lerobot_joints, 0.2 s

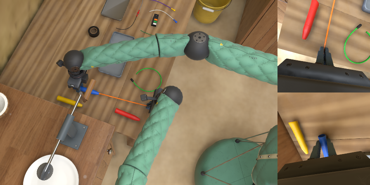R joints 84 -2 -86 40 -88 83 -154, 1005 152 17, -5 18 -98, 25 -95 -19, 21. L joints 99 35 -110 122 66 -79 106, 681 68 28, 35 9 -93, 25 -97 0, 4. Torso joints 523. Camera 571 438 1266, 14 -31 -94, -86 -50 3
{"right_j1.pos": 83.7, "right_j2.pos": -1.5, "right_j3.pos": -85.8, "right_j4.pos": 40.1, "right_j5.pos": -88.0, "right_j6.pos": 82.7, "right_j7.pos": -154.0, "right_grip.pos": 19, "left_j1.pos": 98.6, "left_j2.pos": 34.9, "left_j3.pos": -109.6, "left_j4.pos": 122.3, "left_j5.pos": 66.2, "left_j6.pos": -79.0, "left_j7.pos": 106.3, "left_grip.pos": 3, "t1.pos": 523.2}

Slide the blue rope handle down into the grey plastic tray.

{"right_j1.pos": 83.7, "right_j2.pos": -1.6, "right_j3.pos": -85.8, "right_j4.pos": 40.0, "right_j5.pos": -88.0, "right_j6.pos": 82.7, "right_j7.pos": -154.0, "right_grip.pos": 0, "left_j1.pos": 98.5, "left_j2.pos": 33.8, "left_j3.pos": -109.5, "left_j4.pos": 126.9, "left_j5.pos": 65.8, "left_j6.pos": -81.2, "left_j7.pos": 111.5, "left_grip.pos": 0, "t1.pos": 523.5}
